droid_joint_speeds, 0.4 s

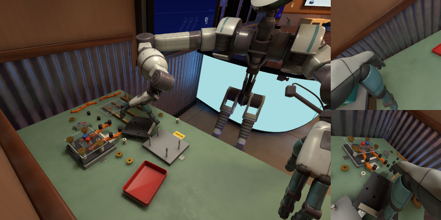R joints 100 62 -89 114 51 -102 124, 664 -383 71, 2 4 -100, 31 -95 -3, 119, tips 22 -37 137, 30 152 138, 6 153 139. L joints 84 40 -42 102 46 -93 39, 811 219 241, 1 0 -100, -100 0 -1, 119, tips 21 14 152, 30 -130 154, 6 -130 154. Torso joints 481. Base. Camera 1167 80 600, -70 -43 -56, -55 84 4

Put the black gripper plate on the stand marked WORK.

[-0.02, 0.00, 0.00, 0.00, -0.01, 0.02, 0.02, 0.00, 0.000, 0.000, 0.000, 0.000, 0.000, 0.000, 0.000, 0.000, 0.000, 0.00, 0.00, 0.00, 0.00, 0.00, 0.00, 0.00, 0.00, 0.000, 0.000, 0.000, 0.000, 0.000, 0.000, 0.000, 0.000, 0.000, 0.000, 0.000, 0.000, 0.000]
